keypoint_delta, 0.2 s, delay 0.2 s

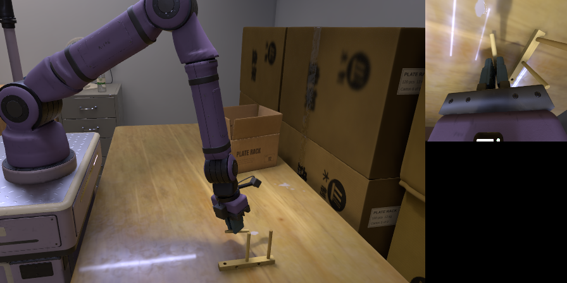R 78 532 764, 26 97 3, 68 -16 -72, 8. Camera 605, 1 34 94, 100 -2 0

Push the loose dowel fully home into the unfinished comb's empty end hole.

R508490503482503471475504487
